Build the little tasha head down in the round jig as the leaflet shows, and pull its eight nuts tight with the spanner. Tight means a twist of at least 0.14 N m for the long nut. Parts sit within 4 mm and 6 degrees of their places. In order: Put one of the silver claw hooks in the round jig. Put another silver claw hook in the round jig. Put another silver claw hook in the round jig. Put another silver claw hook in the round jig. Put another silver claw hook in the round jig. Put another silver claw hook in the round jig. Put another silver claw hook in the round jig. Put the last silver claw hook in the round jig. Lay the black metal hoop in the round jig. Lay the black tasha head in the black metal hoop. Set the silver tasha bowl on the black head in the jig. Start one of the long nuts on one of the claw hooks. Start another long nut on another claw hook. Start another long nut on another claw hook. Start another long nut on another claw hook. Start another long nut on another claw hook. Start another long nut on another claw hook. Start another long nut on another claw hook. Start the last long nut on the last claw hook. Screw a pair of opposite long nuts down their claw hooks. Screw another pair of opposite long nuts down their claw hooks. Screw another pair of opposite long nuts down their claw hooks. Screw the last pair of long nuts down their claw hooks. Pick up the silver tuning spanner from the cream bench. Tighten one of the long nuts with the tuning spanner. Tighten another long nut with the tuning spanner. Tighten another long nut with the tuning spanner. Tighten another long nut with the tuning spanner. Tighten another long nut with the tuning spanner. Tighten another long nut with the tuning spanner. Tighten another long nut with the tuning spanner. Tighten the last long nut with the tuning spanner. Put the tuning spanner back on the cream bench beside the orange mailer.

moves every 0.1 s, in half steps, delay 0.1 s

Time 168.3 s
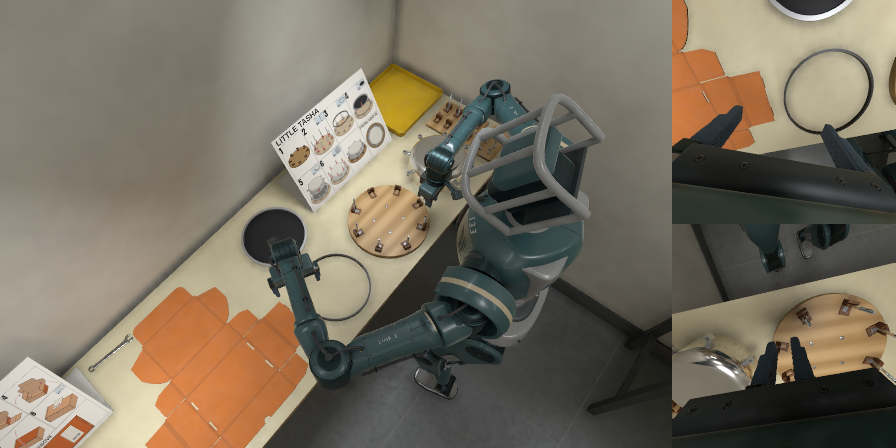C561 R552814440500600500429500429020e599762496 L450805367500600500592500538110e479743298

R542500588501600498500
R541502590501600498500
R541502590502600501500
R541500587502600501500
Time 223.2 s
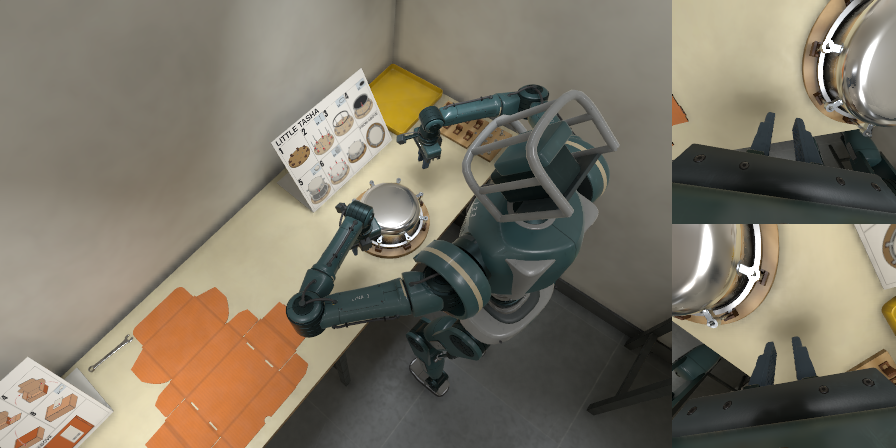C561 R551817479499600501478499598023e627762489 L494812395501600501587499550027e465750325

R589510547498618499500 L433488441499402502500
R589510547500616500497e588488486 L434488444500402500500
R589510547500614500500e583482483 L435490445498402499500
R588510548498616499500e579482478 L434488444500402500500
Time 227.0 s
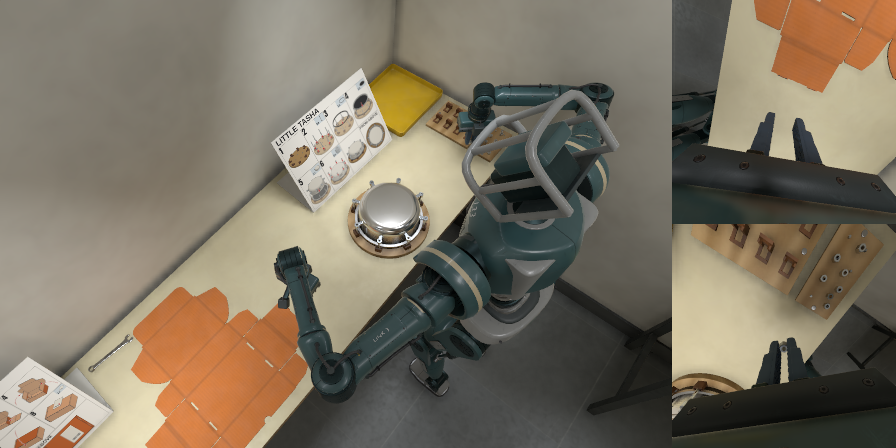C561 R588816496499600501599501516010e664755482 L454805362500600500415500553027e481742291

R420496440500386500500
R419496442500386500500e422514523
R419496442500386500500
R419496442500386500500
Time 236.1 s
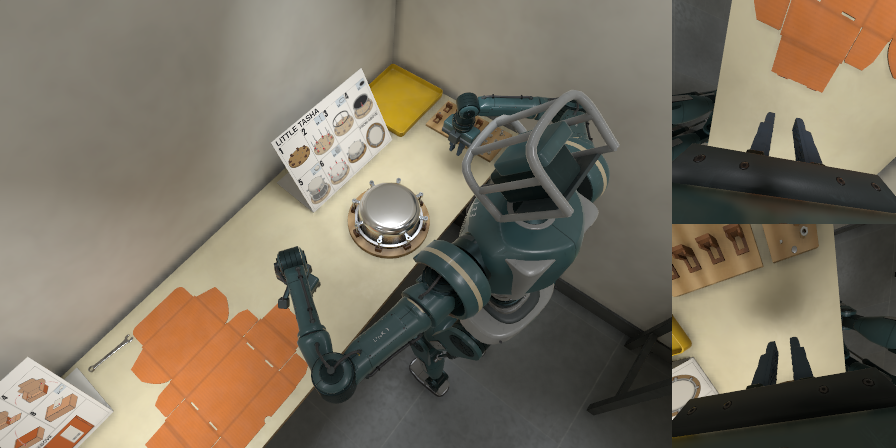C561 R580818491499600500572501431018e655767483 L454805362500600500415500553027e481742291

R596518573500496500500
R592522571501496498500
R586530566501496498500
R562546548500496500500
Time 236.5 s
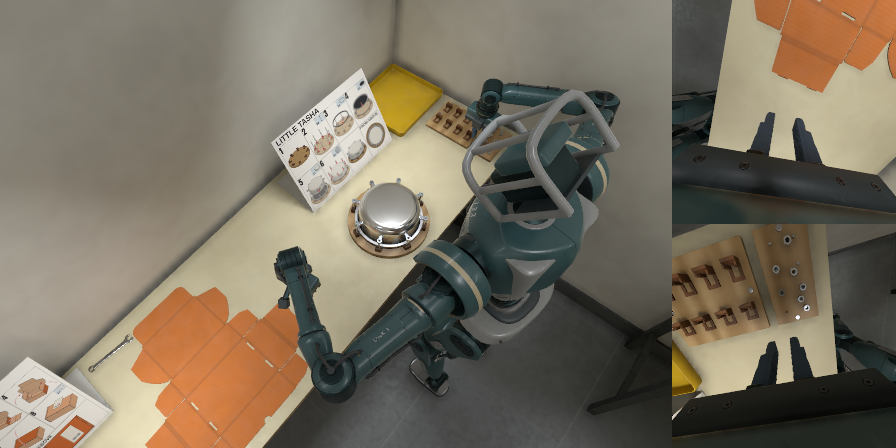C561 R601822508500600500574500433018e670759478 L454805362500600500415500553027e481742291

R538556530
R519552515
R507540504
R501522498
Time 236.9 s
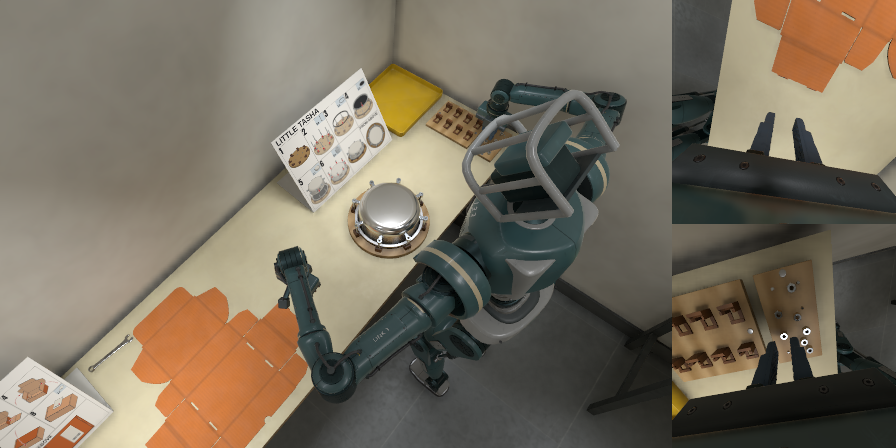C561 R611833516499600500575500434018e673759476 L454805362500600500415500553027e481742291

hold
hold
hold
R500510500
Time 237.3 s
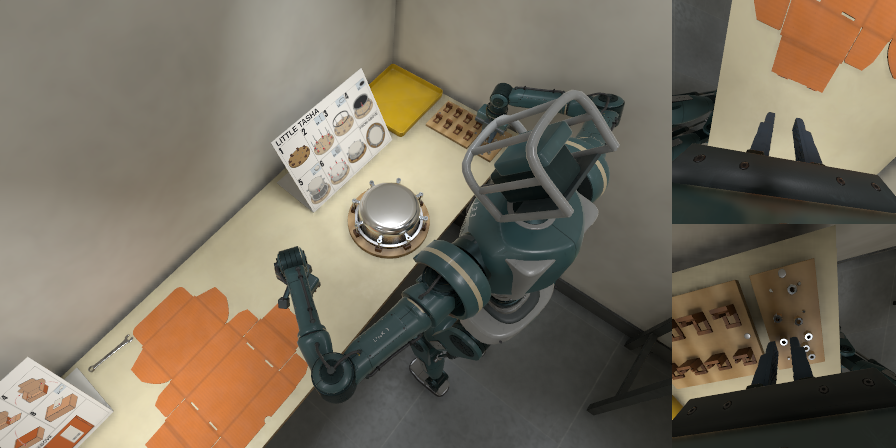C561 R611836515500600500575500434018e672760476 L454805362500600500415500553027e481742291

R500520500
R500522500
R499518502
hold
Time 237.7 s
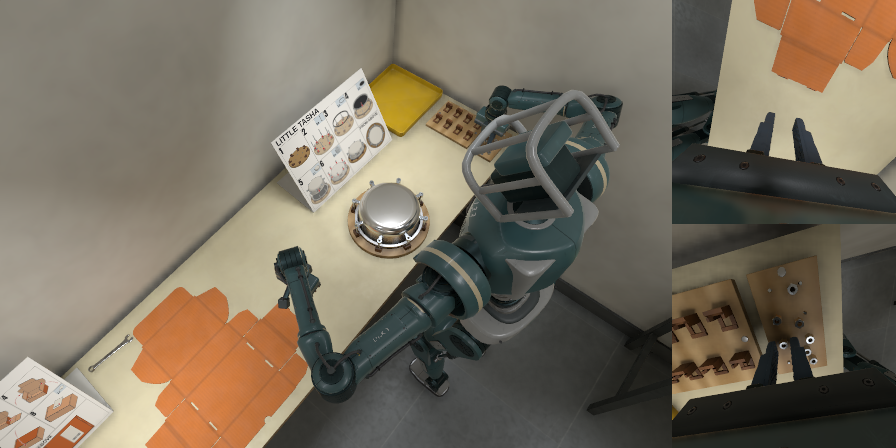C561 R611839515500600500575500434018e672761476 L454805362500600500415500553027e481742291

R500502500501500503482
hold
R500500500500500500500
hold
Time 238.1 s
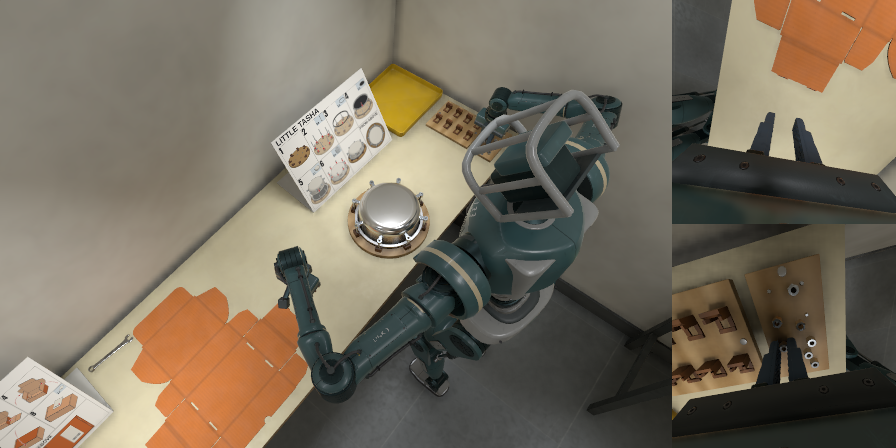C561 R611840516498600500575501434010e672762476 L454805362500600500415500553027e481742291

hold
hold
R500478500
R500454500500498500500
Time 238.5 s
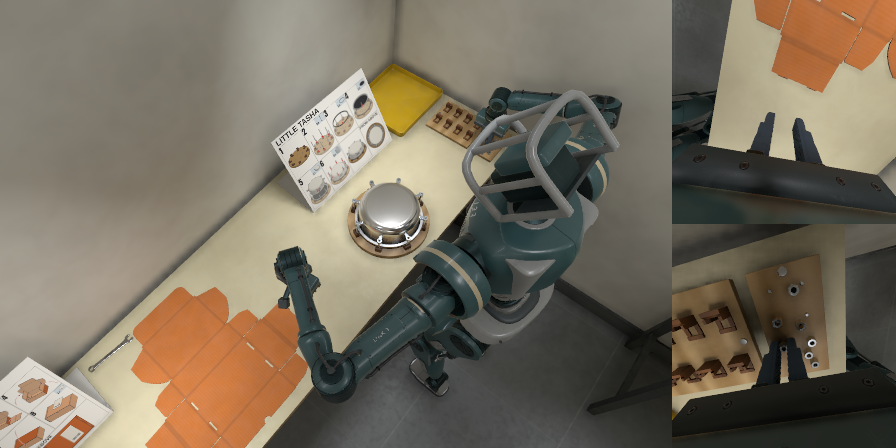C561 R611840515499600500575501434010e671762476 L454805362500600500415500553027e481742291

R498424499500496500500
R494408491500490500500
R476416475500460500500
R454440453498426499500
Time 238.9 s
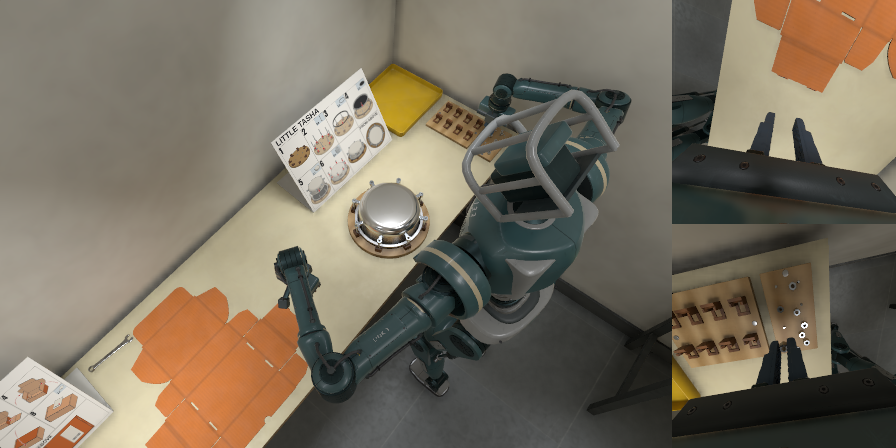C561 R610823514499600501580502441010e674756475 L454805362500600500415500553027e481742291

R440466439499402497500
R434486433501392498500
R434494430500388500500e463518519
R434496430498386499500
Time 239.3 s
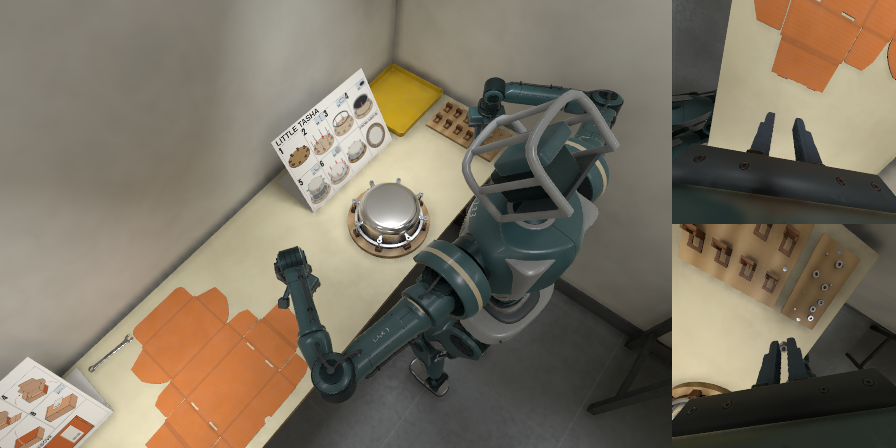C561 R596816500499600501599501513010e670758478 L454805362500600500415500553027e481742291

R431496430498386499500
R431498430500386500500
R431496430500386500500
R434496430498388499500
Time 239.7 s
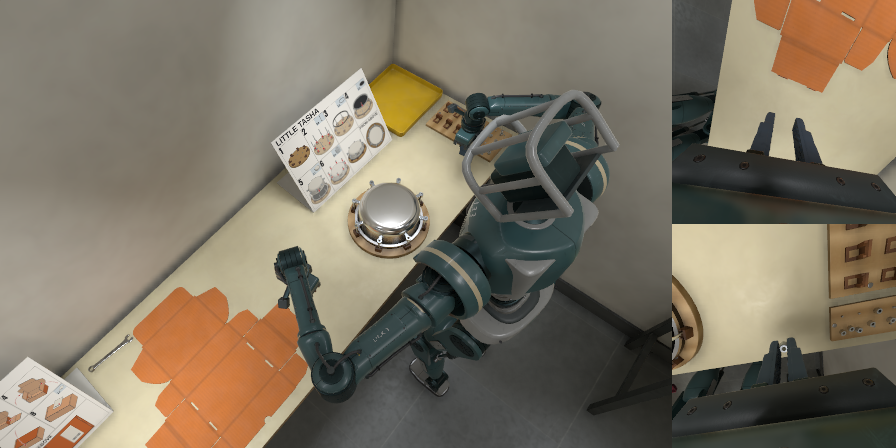C561 R581815485499600501553500585010e659764482 L454805362500600500415500553027e481742291

R433496431498388499500
R431496430499386502500e420512516
R433496431499388502500
R434496430500386500500
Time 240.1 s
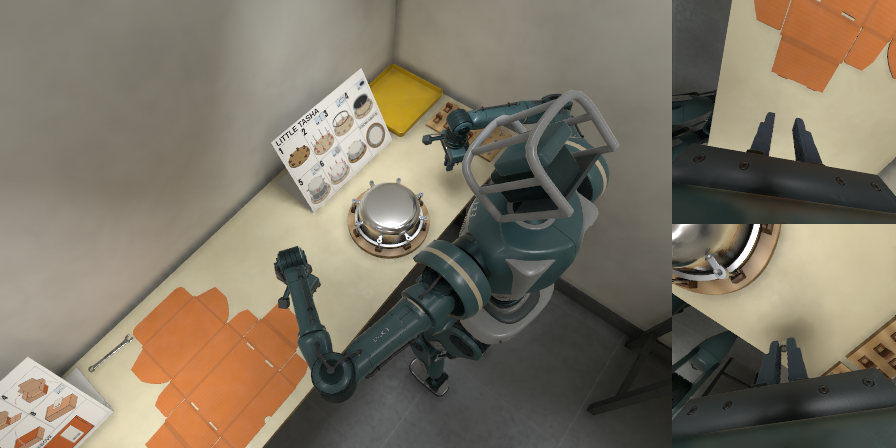C561 R566814469499600500470500595010e642769486 L454805362500600500415500553027e481742291

R432496429500386500500
R431496430500388500500
R433496431500388500500
R433494431499386502500
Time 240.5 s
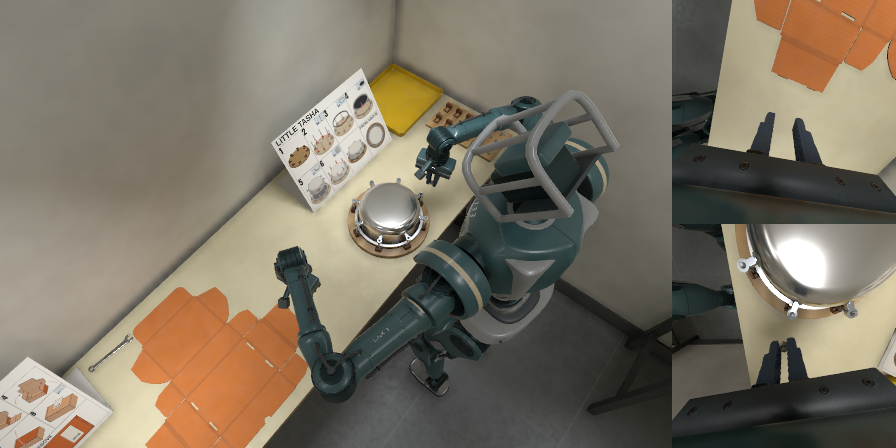C561 R551813453500600500407500538010e621770486 L454805362500600500415500553027e481742291

R431494430499386502500
R431496430500386500500
R431498430500386500500
R432498429497386501500
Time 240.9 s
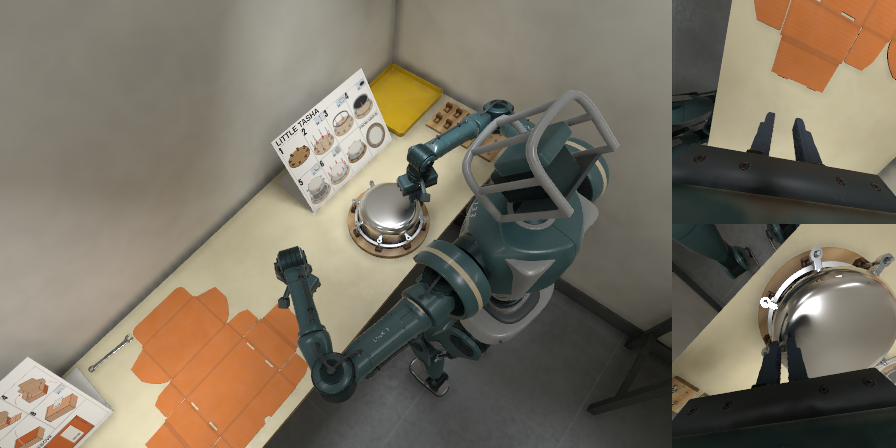C561 R536812437500600500412500453010e600768482 L454805362500600500415500553027e481742291

R433500431499388502500
R433500431499386502500
R432500429499384502500
R433500431499390502500
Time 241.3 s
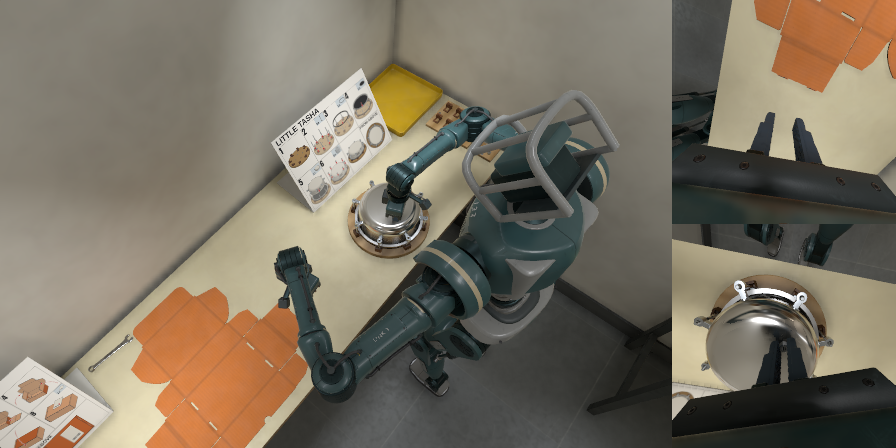C561 R521812422500600500479500402010e581763472 L454805362500600500415500553027e481742291

R440506439499402502500
R453514452499420502500
R473524472499452502500
R491528492499484502500
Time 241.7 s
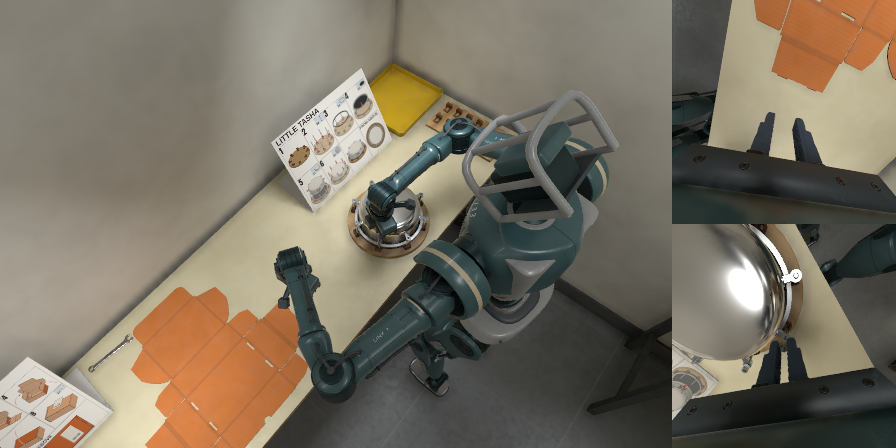C561 R510814409500600500545500411010e568760459 L454805362500600500415500553027e481742291

R500520500
R499508502500500500500
hold
hold
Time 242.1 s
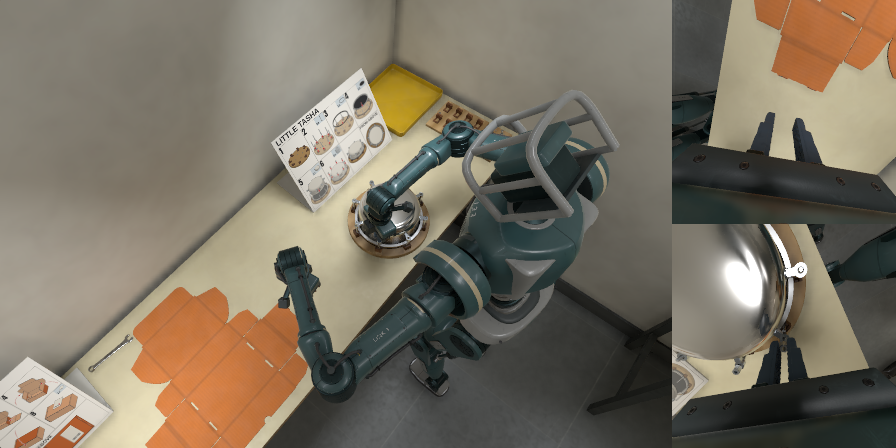C561 R509818409500600500548500413010e567762458 L454805362500600500415500553027e481742291

R503506499
R504512501502500501500
R503516499
R500514500500508500500
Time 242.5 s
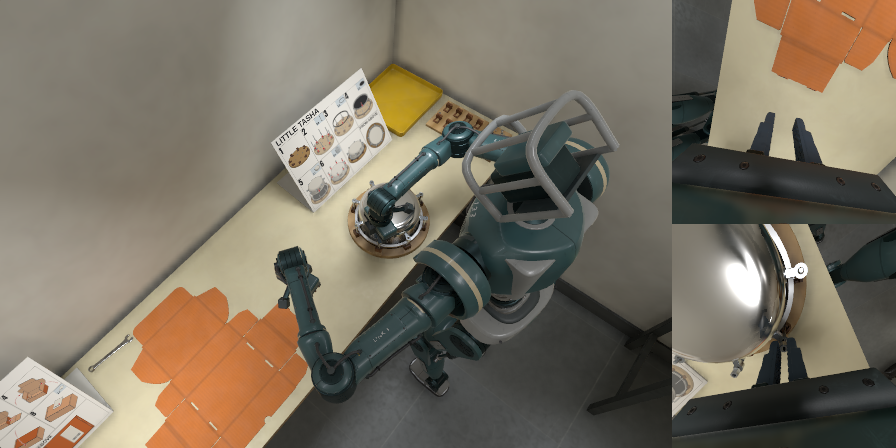C561 R510819409499600500549501413010e567762458 L454805362500600500415500553027e481742291

R500508500500550500500
R502504501500594500500
R502504501500612500500e503516495
R502504501500618500500
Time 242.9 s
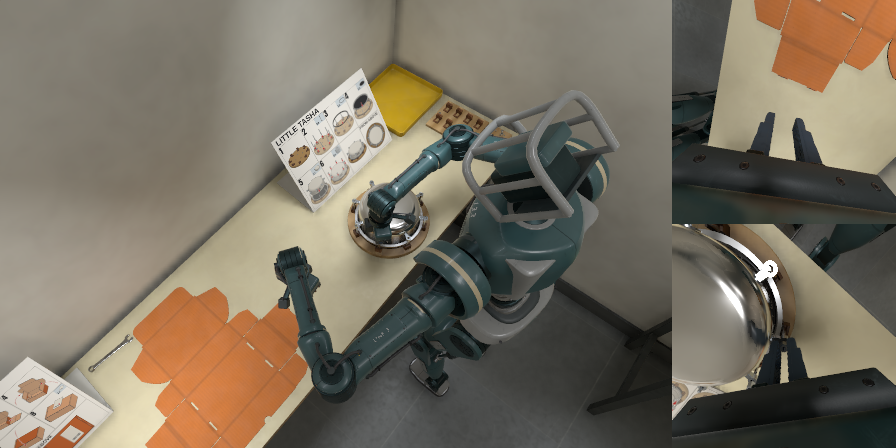C561 R509820409499600500503500400010e568765457 L454805362500600500415500553027e481742291

R502504501500620500500
R502504501500620500500
R502504501500618500500
R500504500500618500500
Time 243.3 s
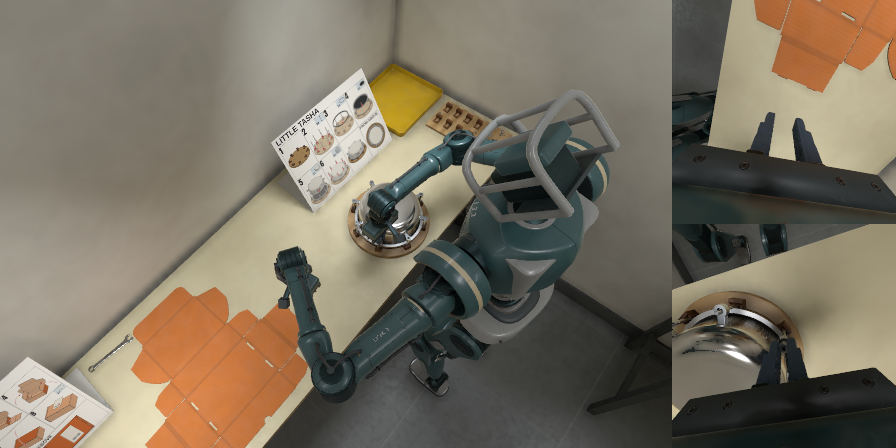C561 R510820409499600500424499435010e569769456 L454805362500600500415500553027e481741291

R500504500500618500500
R502504501500620500500
R502504501500616500500e503524488
R500504500500618500500e501506496
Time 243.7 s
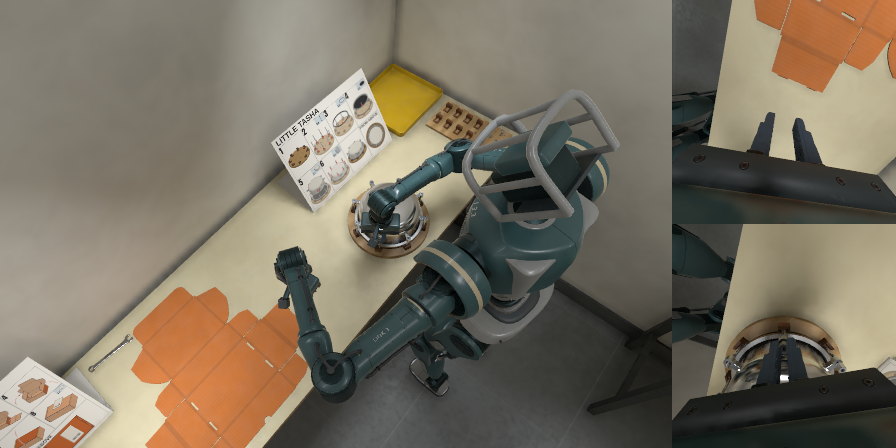C561 R510821409499600500402499519010e570775453 L454805362500600500415500553027e481741291

R500504500498618499500
R500504500498618499500e499502497
R500504500500618500500e497498501
R502504501500620500500e499498502
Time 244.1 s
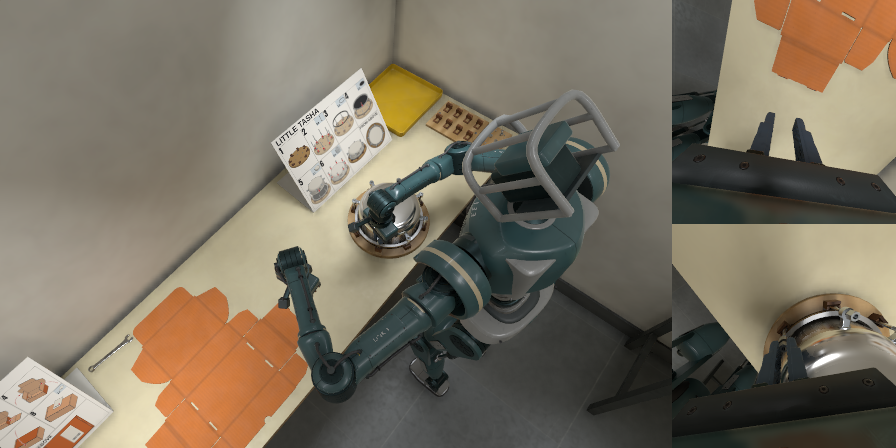C561 R509821409499600500452499588010e571777452 L454805362500600500415500553027e481741291

R502502501500618500500e501504498
R500502500500616500500e500500500
R500502500500620500500e498498499
R500502500500618500500e500500500
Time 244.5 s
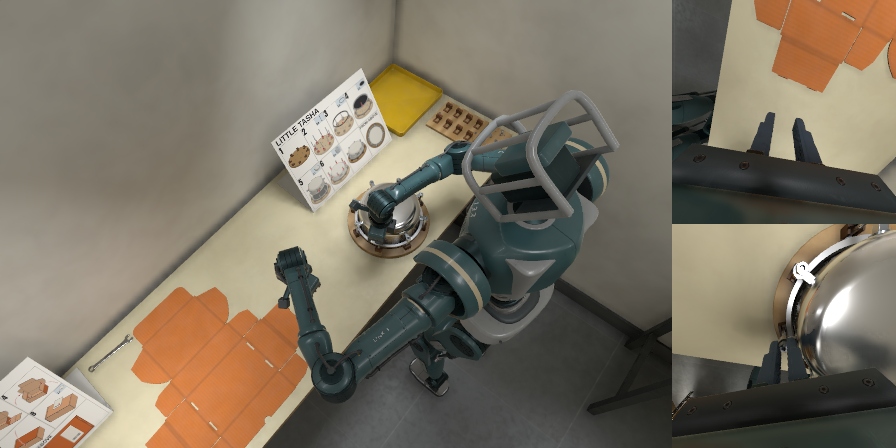C561 R509821409499600501539500592010e570777453 L454805362500600500415500553027e481742291

R502502501500616500500e501496503
R502502501500616500500e500500500
R502502501500616500500e500500500
R500502500500616500500e503504499
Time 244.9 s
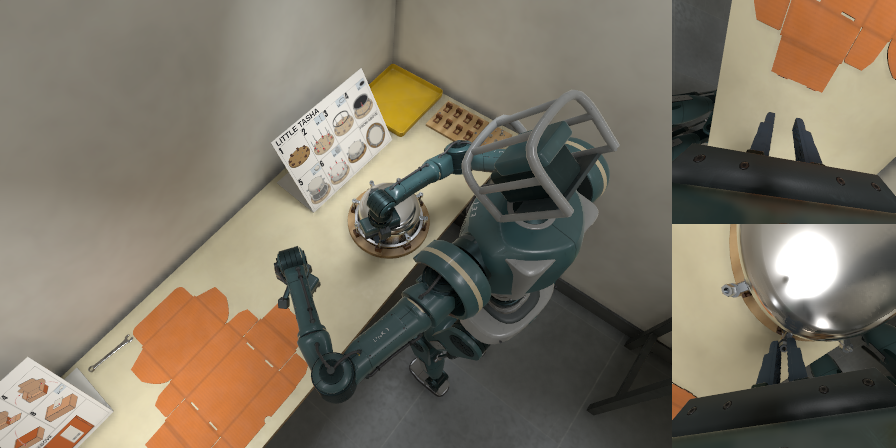C561 R510821409499600500596500527010e570776453 L454805362500600500415500553027e481741291

R500502500500618500500
R502502501500608500500
R502502501500566500500
R500502500500524500500
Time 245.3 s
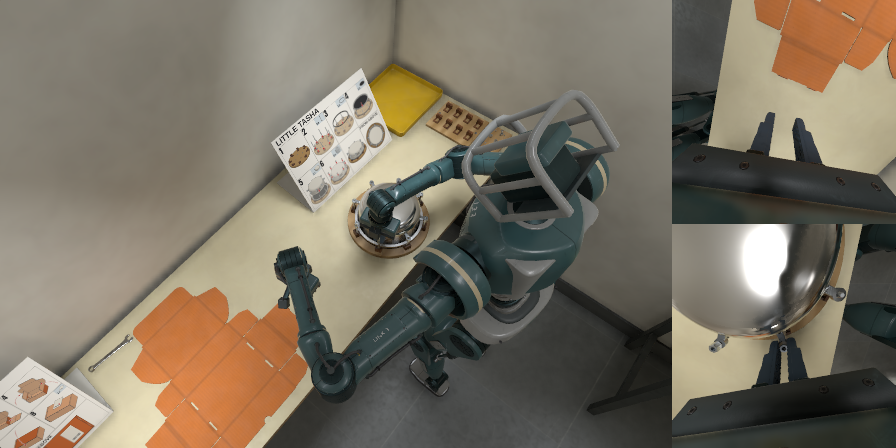C561 R510821409499600500586500448010e571780451 L454805362500600500415500553027e481741291

hold
hold
R500502500500498500510
R500502500500498500508
